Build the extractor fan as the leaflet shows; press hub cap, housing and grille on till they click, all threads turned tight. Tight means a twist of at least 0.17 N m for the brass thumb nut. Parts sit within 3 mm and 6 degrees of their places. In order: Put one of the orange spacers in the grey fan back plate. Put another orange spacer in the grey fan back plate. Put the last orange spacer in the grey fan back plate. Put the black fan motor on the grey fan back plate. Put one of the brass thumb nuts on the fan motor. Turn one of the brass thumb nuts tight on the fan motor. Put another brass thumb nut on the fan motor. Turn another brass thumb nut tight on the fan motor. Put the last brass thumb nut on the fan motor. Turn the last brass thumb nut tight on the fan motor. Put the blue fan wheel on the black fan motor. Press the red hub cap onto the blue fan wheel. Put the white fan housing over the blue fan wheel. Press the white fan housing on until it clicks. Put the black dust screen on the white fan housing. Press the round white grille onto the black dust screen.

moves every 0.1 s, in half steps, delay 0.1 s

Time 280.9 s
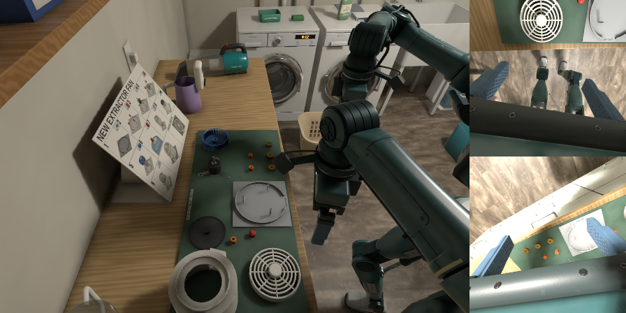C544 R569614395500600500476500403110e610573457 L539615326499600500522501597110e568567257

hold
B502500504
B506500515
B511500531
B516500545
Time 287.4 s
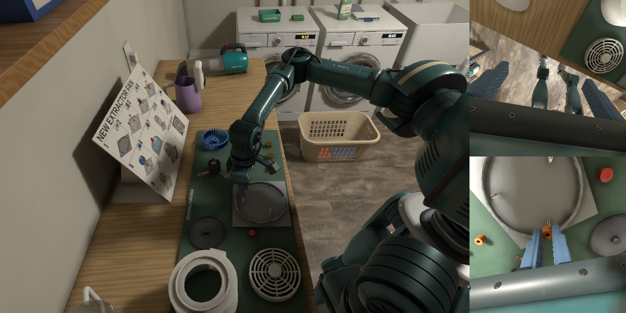C544 R505663377500600500473500404015e544595440 L536615272499600499474501597110e593568224

R501508498
R501510498
R500510500
R500510500
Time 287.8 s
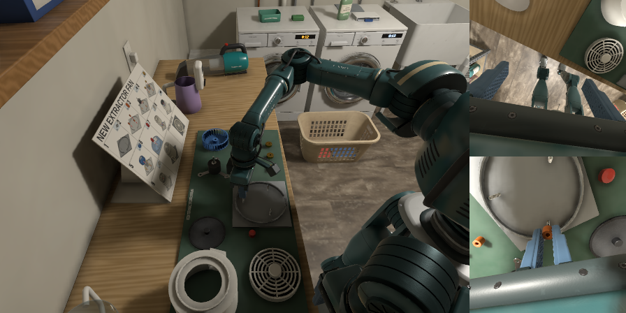C544 R505665377500600500473500404015e544596440 L536615272499600499474501597110e593567224

R500510500
R500512500
R500510500
R500510500
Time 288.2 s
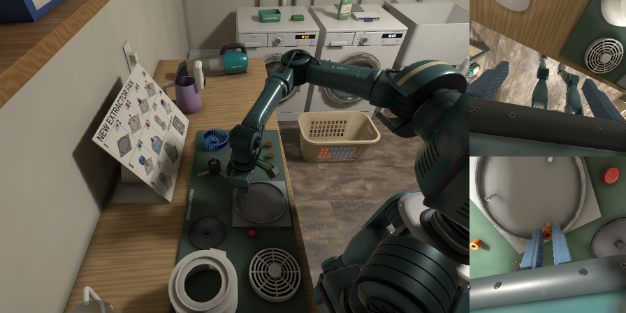C544 R505667377500600500473500404015e544596440 L536615272499600499474501597110e593567224

R500510500
R500510500
R500510500
R500510500
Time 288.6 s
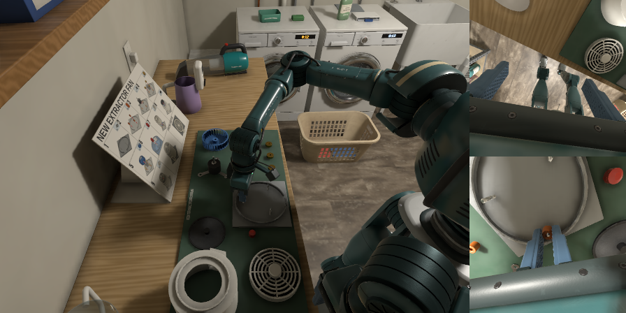C544 R505669377500600500473500404015e544597440 L536615272499600499474501597110e593567224

R500510500
R500510500
R500510500e500498500
R500510500e500498500
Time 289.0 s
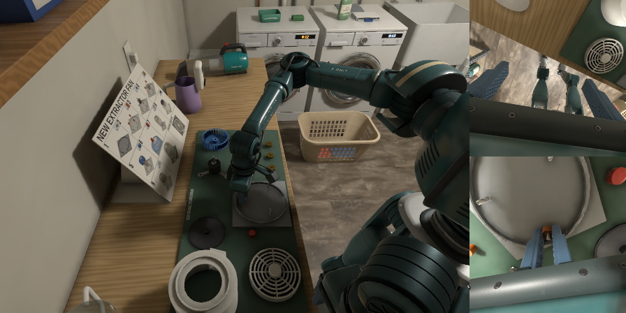C544 R505672377500600500473500404015e544598439 L536615272499600499474500597110e593567224

R500508500e500500500
R500506500
hold
hold
R500502500499500502510
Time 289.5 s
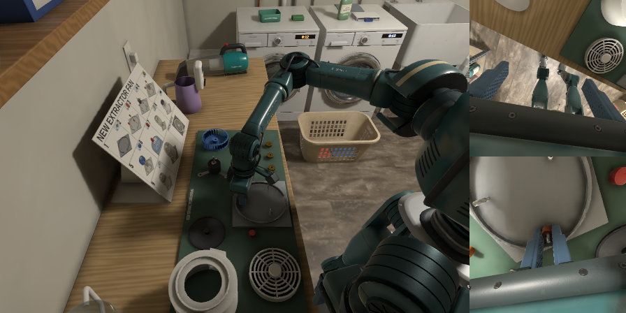C544 R505672377500600500473500404015e543598439 L536615272499600499474501597110e593567224

R500502500499500502506
hold
hold
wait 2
R500482500
